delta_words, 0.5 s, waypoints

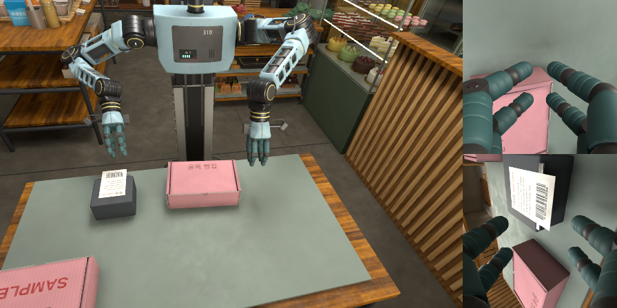R -335 639 682, 23 63 -74, -20 77 60, 59, tips 19 -38 131, 19 38 131, -19 38 131, -19 -38 131. L 126 603 641, 4 94 -33, 12 -33 -93, 13, tips 19 14 131, 19 -15 131, -19 -15 131, -19 15 132. Base. Camera 776, 5 67 74, 100 -7 0

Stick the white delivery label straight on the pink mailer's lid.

R left 13 up 3 near 10 tipaway 1 cw 5 open 1t500499500i500500500m500500500r500500500 L right 5 up 1 near 3 tipaway 0 open 1t500500500i500500500m500500500r500499500 B500500500
